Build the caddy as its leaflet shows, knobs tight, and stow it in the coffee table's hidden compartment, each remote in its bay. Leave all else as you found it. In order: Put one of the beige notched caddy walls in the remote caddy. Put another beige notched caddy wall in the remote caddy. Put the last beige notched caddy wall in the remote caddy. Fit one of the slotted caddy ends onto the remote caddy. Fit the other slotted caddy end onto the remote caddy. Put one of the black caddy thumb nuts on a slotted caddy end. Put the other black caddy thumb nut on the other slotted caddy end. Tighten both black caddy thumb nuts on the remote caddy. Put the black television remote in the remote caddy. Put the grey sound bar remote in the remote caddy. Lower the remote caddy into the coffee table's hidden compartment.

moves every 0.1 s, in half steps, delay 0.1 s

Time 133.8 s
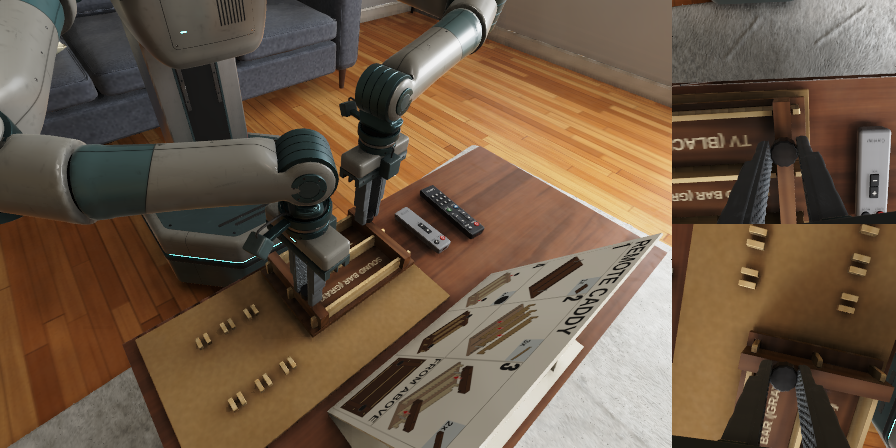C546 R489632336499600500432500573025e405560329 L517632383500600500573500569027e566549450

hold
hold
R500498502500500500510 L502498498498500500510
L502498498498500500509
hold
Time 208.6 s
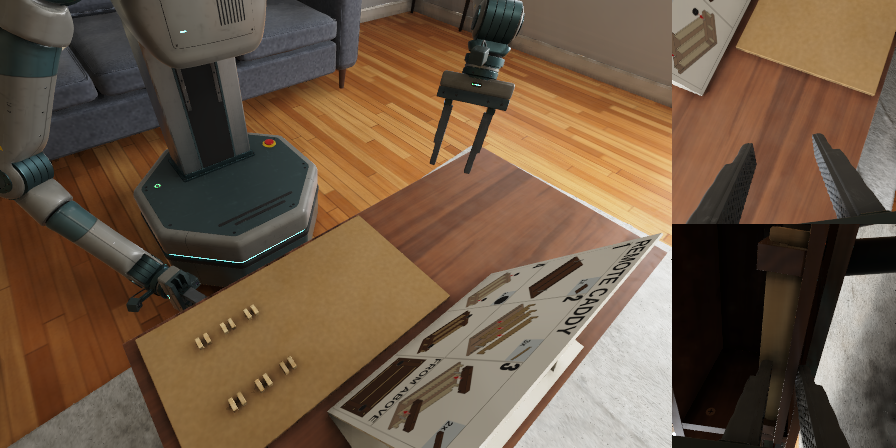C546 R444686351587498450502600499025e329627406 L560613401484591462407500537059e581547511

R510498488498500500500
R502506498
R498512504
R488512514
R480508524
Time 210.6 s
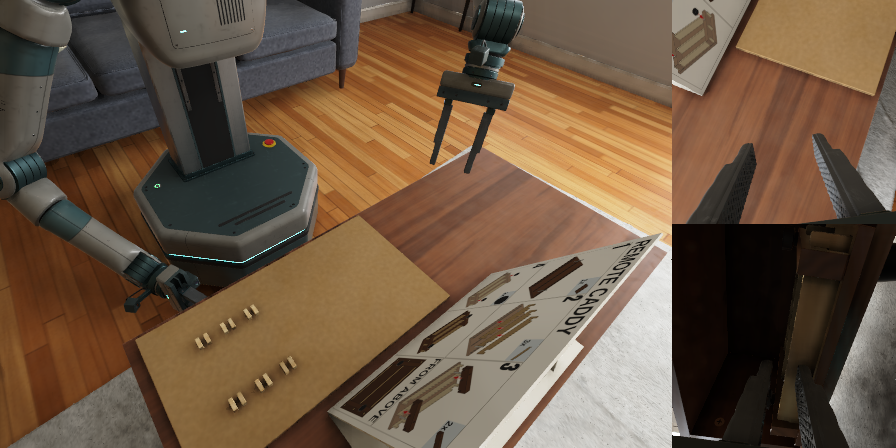C546 R446681347587500451500600501024e328626404 L559613401484591462407500537059e581547511

R522498472
R522498472
R522498474
R516498480
hold
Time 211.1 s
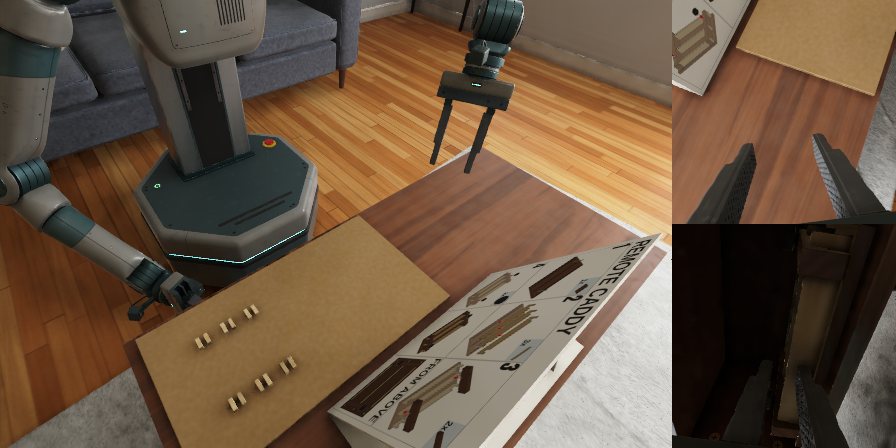C546 R450681343587500451500600500024e331626401 L560613401484591462407500537059e581547511

hold
hold
R486498504
R466496514
R438494531
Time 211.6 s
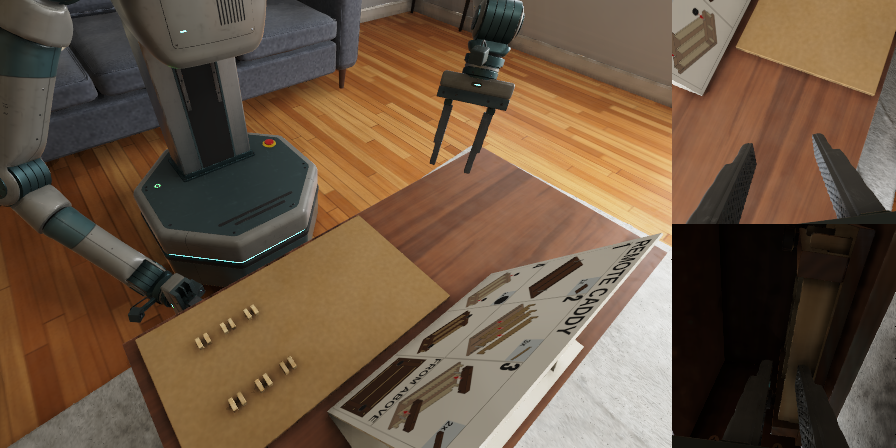C546 R449680343587500451500600500024e330626401 L560613401484591462407500537059e581547511

R416486547500502500503e432470533
R409466553e414456537
R409444553500500500521e406444537
R416426545e406436529
R428418539498500498512
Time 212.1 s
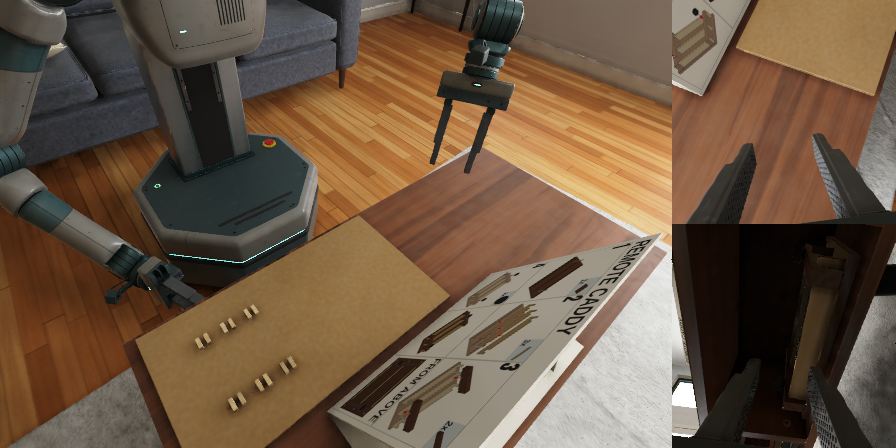C546 R434675351587501451500600501048e318620406 L559613401484591462407500537059e581547511

R444426531498500498500
R460440522
R476462514
hold
hold
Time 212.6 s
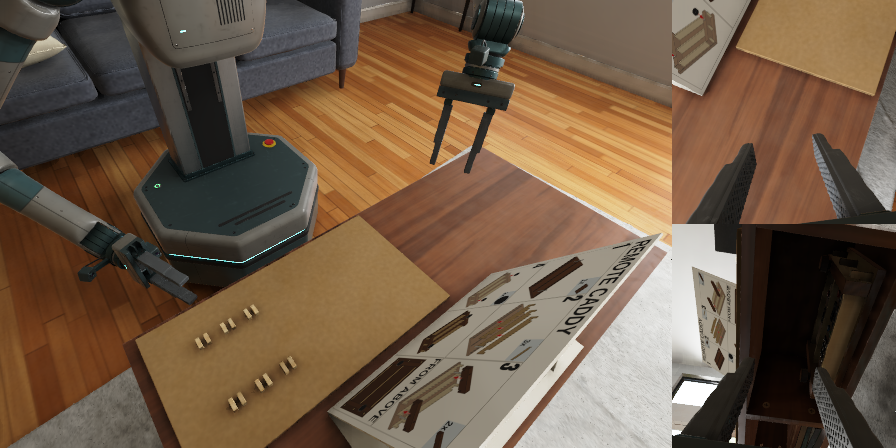C546 R425664357587500451500600500060e305609410 L560613401484591462407500537059e581547511

hold
hold
R500498500
hold
hold
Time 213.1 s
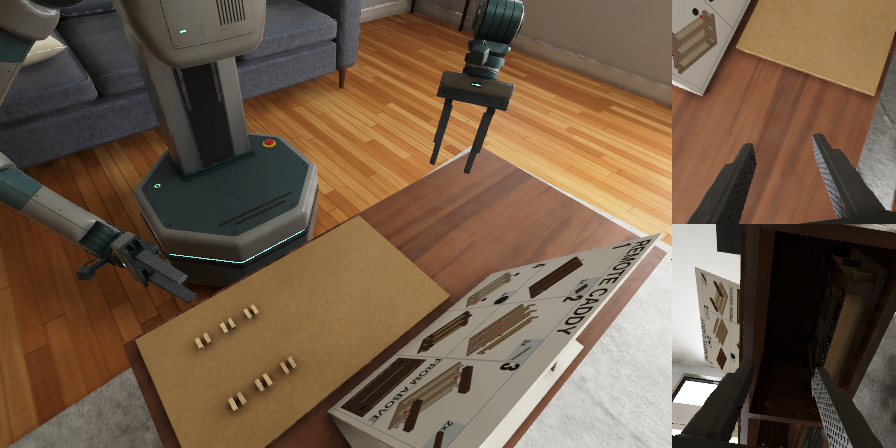C546 R425663357587500451500600500060e304609410 L559613401484591462407500537059e581547511

hold
hold
hold
hold
hold
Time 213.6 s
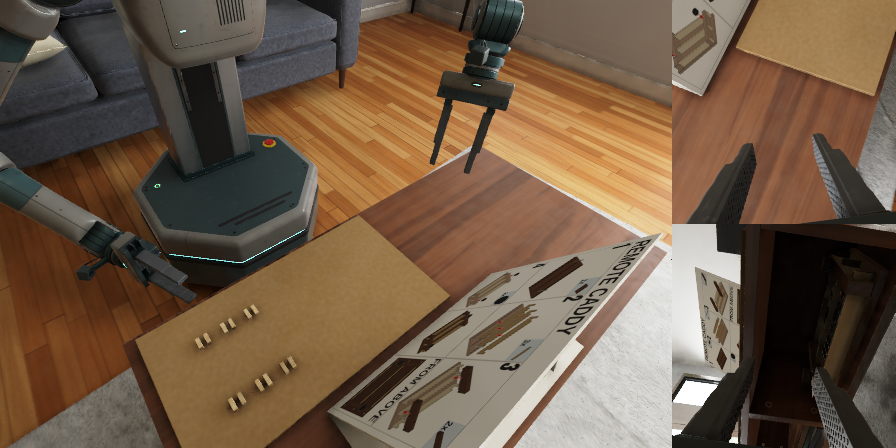C546 R425663357587500451500600500060e304609410 L559613401484591462407500537059e581547511

done
